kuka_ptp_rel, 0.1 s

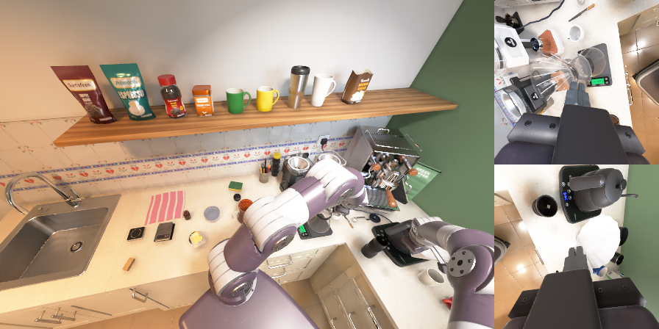R joints -7 51 10 71 -39 30 -21, 654 -186 278, 41 -26 -87, 75 -45 49, 3. L joints -15 38 21 79 -41 29 -13, 595 119 286, 39 22 -89, -79 -42 -45, 3. Torso joints 961. Base. Head 48 42. Camera 2 62 944, 50 55 -67, 74 -67 0

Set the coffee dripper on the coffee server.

R: GRIP(0.0)
L: PTP_REL {A1 0.01, A2 0.40, A3 0.35, A4 -0.30, A5 -0.58, A6 -0.32, A7 0.64}
L: GRIP(0.0)
